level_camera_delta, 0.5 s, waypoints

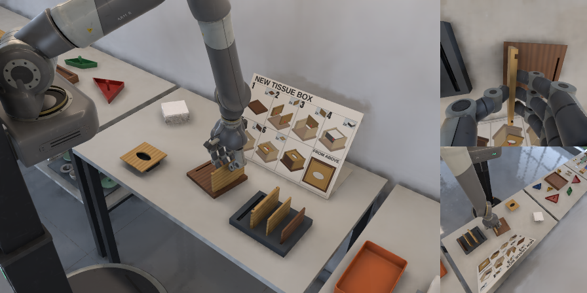R 27 869 1019, -3 99 11, -65 -10 76, 3, tips 0 -17 174, 30 9 178, 0 9 178, -30 9 177. Base. Camera 974, 0 62 79, 100 0 0

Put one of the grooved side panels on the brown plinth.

R504507503497500505497t500526486i500485493m500485493r500485493 B500500500
